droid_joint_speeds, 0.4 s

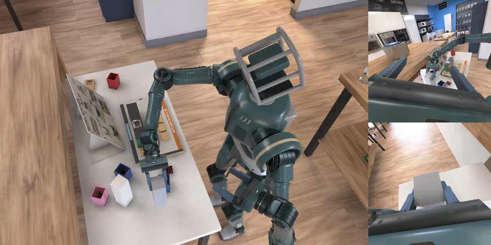R joints 88 18 -98 84 -62 36 -37, 498 117 231, 4 77 -63, 100 -6 0, 54. L joints 15 46 52 132 -61 83 -33, 305 288 507, 57 -82 -7, -76 -50 -43, 110. Torso joints 488. Base. Camera 589 669 1411, -20 -57 -80, -95 31 2

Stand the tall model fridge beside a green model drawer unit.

[0.75, 0.37, -0.55, 0.66, -0.42, -0.50, 1.27, 0.60, 0.02, 0.03, -0.01, -0.01, 0.01, -0.01, 0.02, 0.00, -0.010, 0.000, 0.000, 0.000]
